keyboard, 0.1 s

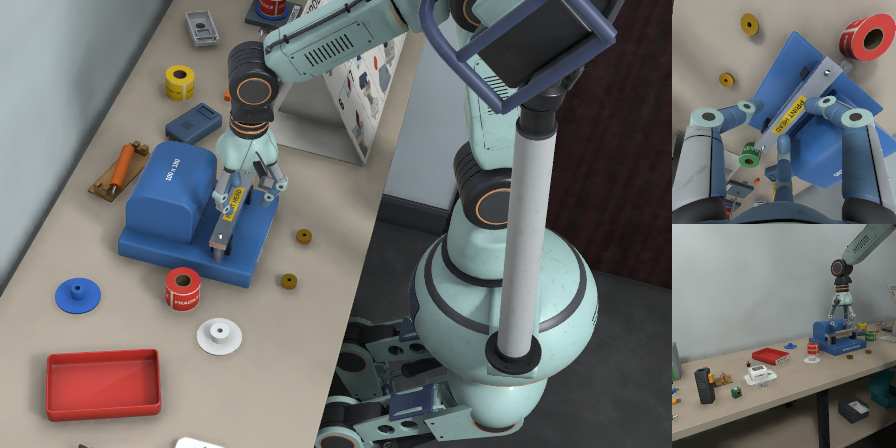R 12 1225 1180, 1 100 0, -99 1 14, 54, tips 0 -35 147, 30 17 147, -30 17 146. Camera 1354, 10 73 68, 99 -13 0

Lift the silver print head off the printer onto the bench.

> a5 f7 w4 e1 x1
